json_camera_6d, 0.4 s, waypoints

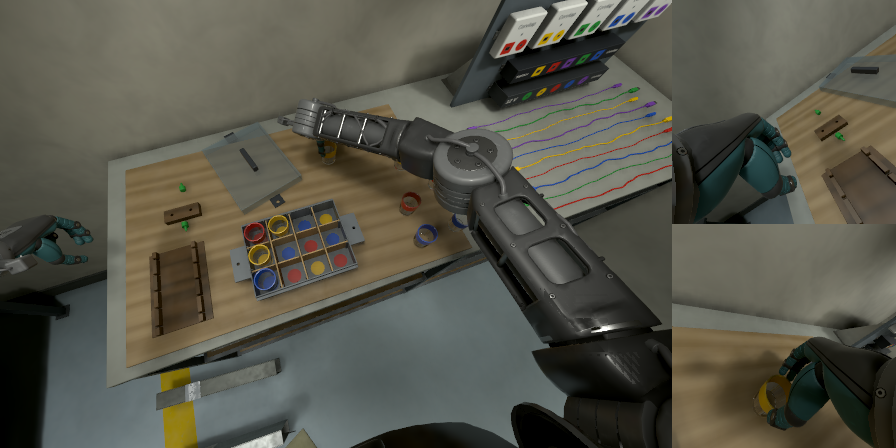R -24 -245 787, 0 41 91, 44 -82 36, 52, tips 15 13 125, 23 81 126, 7 79 126, -10 40 66. L -525 51 522, 0 41 91, 33 86 -38, 27, tips 15 -26 124, 23 -68 125, 6 -68 125, -10 -40 66. Base. Camera 698, 0 -40 -91
{"right": {"position": [-0.024, -0.245, 0.787], "rotation": [-0.899, -0.400, 0.179, 0.438, -0.822, 0.364], "gripper": 0.052, "thumb": [0.015, 0.013, 0.125], "index": [0.023, 0.081, 0.126], "middle": [0.007, 0.079, 0.126], "ring": [-0.010, 0.040, 0.066]}, "left": {"position": [-0.525, 0.051, 0.522], "rotation": [0.945, -0.299, 0.133, 0.328, 0.864, -0.384], "gripper": 0.027, "thumb": [0.015, -0.026, 0.124], "index": [0.023, -0.068, 0.125], "middle": [0.006, -0.068, 0.125], "ring": [-0.010, -0.040, 0.066]}, "base": [0.000, 0.000, 0.000]}

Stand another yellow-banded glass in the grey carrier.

{"right": {"position": [-0.024, -0.243, 0.792], "rotation": [-0.899, -0.400, 0.178, 0.438, -0.823, 0.362], "gripper": 0.032, "thumb": [0.015, 0.013, 0.125], "index": [0.023, 0.072, 0.126], "middle": [0.007, 0.077, 0.125], "ring": [-0.010, 0.041, 0.067]}, "left": {"position": [-0.525, 0.051, 0.522], "rotation": [0.945, -0.299, 0.132, 0.327, 0.864, -0.383], "gripper": 0.027, "thumb": [0.015, -0.025, 0.124], "index": [0.023, -0.068, 0.125], "middle": [0.006, -0.068, 0.125], "ring": [-0.010, -0.040, 0.066]}, "base": [0.000, 0.000, 0.000]}
